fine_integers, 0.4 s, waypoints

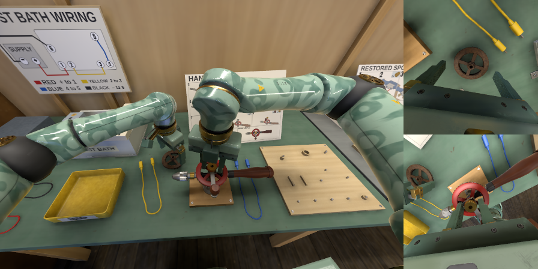R 373 -88 147, 0 0 -100, -46 -89 0, 34. L 523 29 49, -1 0 -100, 80 60 0, 110. Base. Head -12 44. Camera 168 -16 475, 70 -14 -70, -20 -98 0
37327,-8773,14679,30507,-7495,-23,3436,52259,2870,4874,-14026,-28038,22,11000,0,0,0,-2008,7683

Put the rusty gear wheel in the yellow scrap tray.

37317,-8750,14746,30677,6816,69,3436,52240,2871,4916,-14027,-28042,20,11000,-10,2,0,-1990,7682
